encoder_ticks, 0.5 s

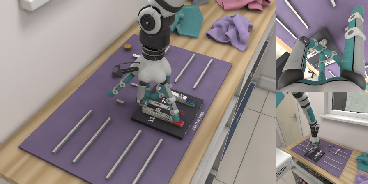R joints -2 44 111 16 25 82, 545 47 66, 1 11 -99, -8 -99 -11, 10, tips 0 -12 133, 102 -34 138, 7 10 133, -9 12 131, -98 -32 141. Torso joints 753. Base. Camera 301 686 713, 30 -68 -67, -92 -40 1
2025,2551,3306,2226,2334,2986,10,0,-12,133,102,-34,138,7,10,133,-9,12,131,-98,-32,141,753,0,0,2048

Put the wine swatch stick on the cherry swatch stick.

2030,2571,3294,2249,2335,2974,6,0,-9,130,104,-34,137,8,8,132,-9,10,130,-97,-32,141,753,0,0,2048
